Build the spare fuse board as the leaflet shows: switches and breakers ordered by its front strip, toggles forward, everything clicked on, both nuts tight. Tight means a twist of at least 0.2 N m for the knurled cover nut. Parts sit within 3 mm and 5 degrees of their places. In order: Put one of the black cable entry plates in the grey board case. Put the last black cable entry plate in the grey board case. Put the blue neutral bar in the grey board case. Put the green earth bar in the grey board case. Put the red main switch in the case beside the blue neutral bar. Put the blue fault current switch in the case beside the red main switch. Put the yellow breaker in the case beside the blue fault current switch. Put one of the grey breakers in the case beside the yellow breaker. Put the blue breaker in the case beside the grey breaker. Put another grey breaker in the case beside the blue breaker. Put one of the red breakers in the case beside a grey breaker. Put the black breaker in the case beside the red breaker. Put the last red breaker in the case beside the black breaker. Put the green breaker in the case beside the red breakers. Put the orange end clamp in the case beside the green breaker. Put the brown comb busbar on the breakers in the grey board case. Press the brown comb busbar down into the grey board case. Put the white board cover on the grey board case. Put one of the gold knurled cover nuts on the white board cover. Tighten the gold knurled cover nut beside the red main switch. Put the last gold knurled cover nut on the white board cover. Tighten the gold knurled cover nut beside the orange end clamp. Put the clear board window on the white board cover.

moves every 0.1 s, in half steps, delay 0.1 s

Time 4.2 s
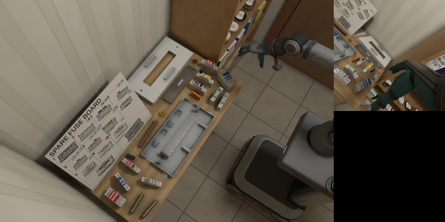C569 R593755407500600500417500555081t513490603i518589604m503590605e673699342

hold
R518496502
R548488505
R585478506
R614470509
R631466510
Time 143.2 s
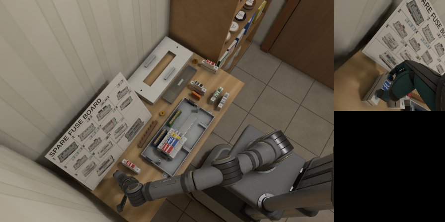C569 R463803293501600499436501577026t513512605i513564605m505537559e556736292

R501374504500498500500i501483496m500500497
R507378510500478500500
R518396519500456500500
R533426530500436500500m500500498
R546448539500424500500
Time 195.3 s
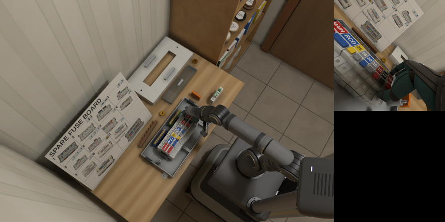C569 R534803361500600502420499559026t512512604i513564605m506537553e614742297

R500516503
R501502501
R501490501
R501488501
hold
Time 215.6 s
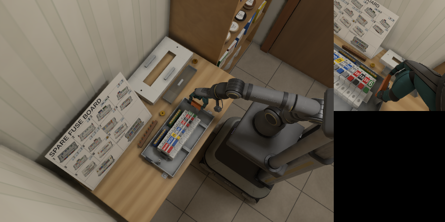C569 R540790371485597479419500559028t513511605i513566605m506537553e646743347

R499506496
hold
hold
hold
R497524503501500499500
R496548501502498496500
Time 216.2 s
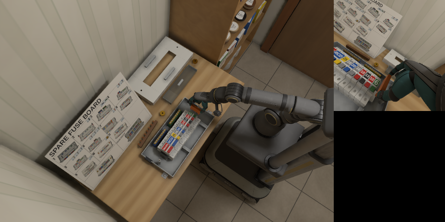C569 R540791369485596478419500559028t513511605i513566605m506537553e646743347

R496568501
R499572501
R500564500
R500552500
R499540499
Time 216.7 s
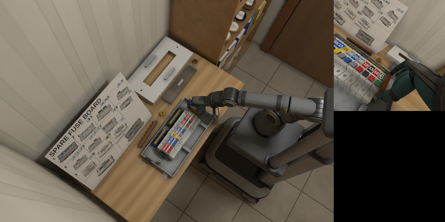C569 R539802369487597479419501558028t513511605i513566605m506537553e644742348

R497530500
R497524500t500518497
R499520501
R501522501
R501522501
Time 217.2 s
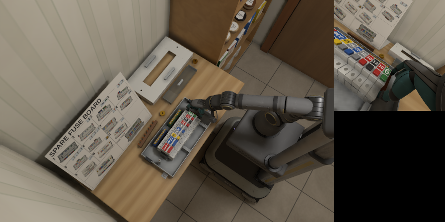C569 R539809369487597479419501558028t512511605i513566605m506537553e642742349

R500522503
R500518503
hold
hold
R500496500
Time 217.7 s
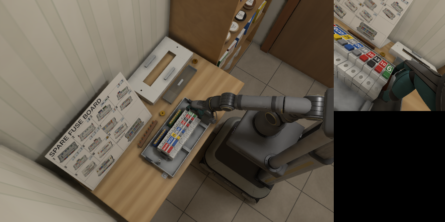C569 R539812369486597479419501558028t512511604i513566605m506537553e641742350

R501482501
R500480500
R500484503
hold
hold
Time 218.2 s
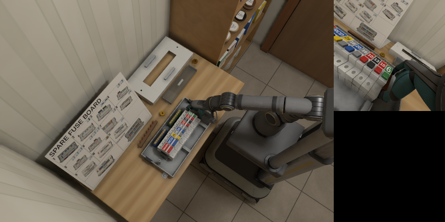C569 R539810368486597479419501558028t512511604i513566605m506537553e642742349

hold
hold
R500492500
R500478500
R499442501e513506485
R500408503
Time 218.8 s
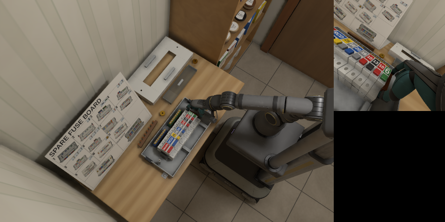C569 R539808368486597479419501558028t512511604i513566605m506537553e642742349

R503398506
R505410509
R504440507
R503468506
hold
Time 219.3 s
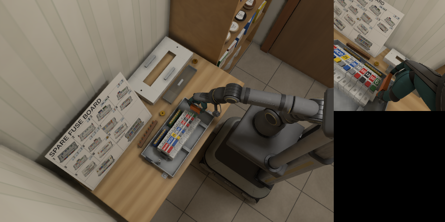C569 R540792369486597479419501558028t512511604i513566605m506537553e645743347

hold
hold
hold
R500528500500504500500
R499556499500506497500t503517497
R499576499
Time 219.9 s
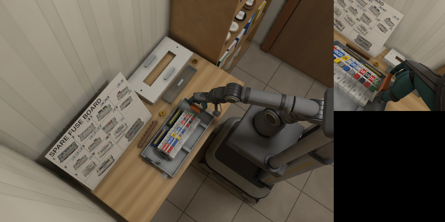C569 R540792369486597479419501559028t512511604i513566605m506537553e645743347

R499578499
R499566499500502500500
R499552499
R499538499
R499530499t500517497
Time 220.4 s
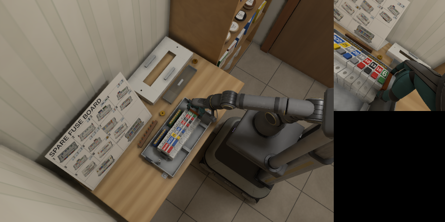C569 R539806368487597480420502561028t513511604i513566605m506537553e643743347

R500524500
R499522501
R499522501
R499524501
R500522500
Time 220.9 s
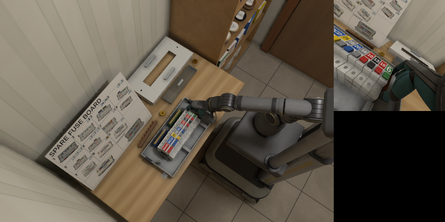C569 R539811368487597480420502561028t512511604i513566605m506537553e641742348

R501522501
hold
R500510503
R499498501
R499486501
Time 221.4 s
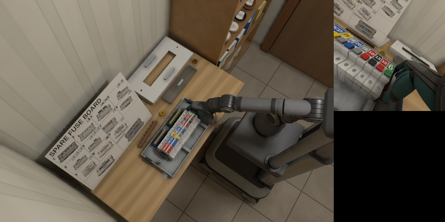C569 R539812368486597480420501560029t512509604i513564605m506537553e641742348

R499484501
hold
Rt503519497
hold
hold
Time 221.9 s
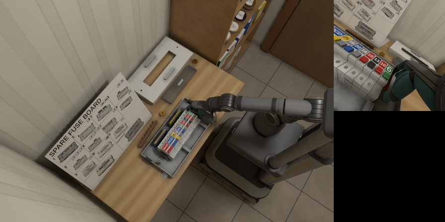C569 R539810368487597480420502561029t512510604i513565605m506537553e641742348

hold
R500492503
R500478503
R500442503
R500410503
R501398504
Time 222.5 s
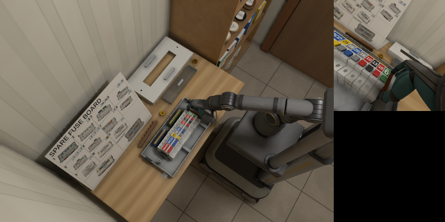C569 R539806368487597480420502561029t512510604i513565605m506537553e642742348

R505410506
R504440507
R503468506
hold
hold
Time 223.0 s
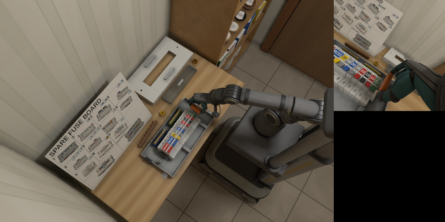C569 R540792369487597480420502561029t513510604i513565605m506537553e645743347

hold
hold
R499530501499496496500
R497560503497494494500
R497580503e481494512
R497580503
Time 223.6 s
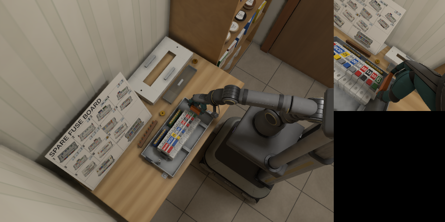C569 R540797369489597479419504559029t513510604i513565605m506537553e644743348

R500566500
R500552500
R499538499
R499530499
R497524500
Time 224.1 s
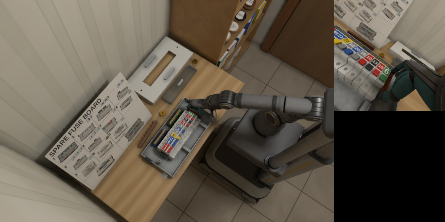C569 R539808369490597478419504558029t513510604i513566605m506537553e641742349

R499522501
R499522501
R501524501
R501524501
R500520503
